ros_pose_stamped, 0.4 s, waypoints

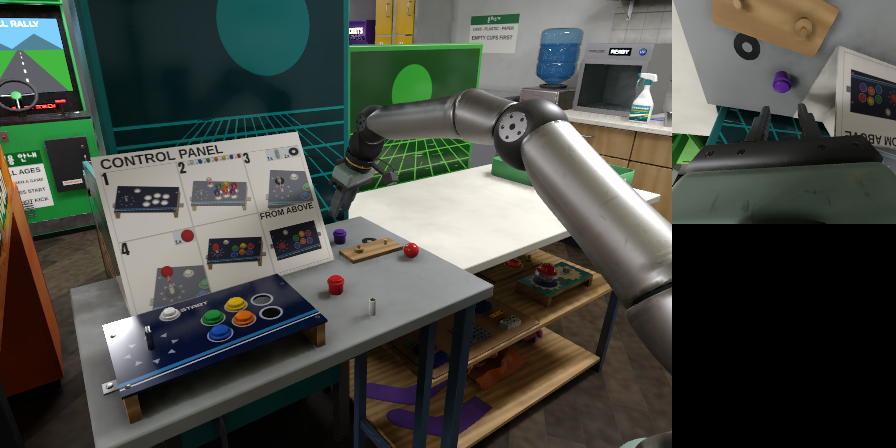R 804 -50 90, 37 15 -92, -37 93 0, 39. Base. Camera -17 490 456, 78 -50 -38, -54 -84 -1
pose: {position: {x: 0.8045, y: -0.0499, z: 0.0896}, orientation: {x: -0.183, y: 0.962, z: 0.038, w: 0.198}}
gripper: {position: 0.0388}
base: {forward: 0.0000, left: 0.0000, turn_left: 0.000}

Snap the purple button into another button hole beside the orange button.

pose: {position: {x: 0.8061, y: -0.0505, z: 0.0413}, orientation: {x: -0.183, y: 0.962, z: 0.038, w: 0.198}}
base: {forward: 0.0000, left: -0.0001, turn_left: 0.000}
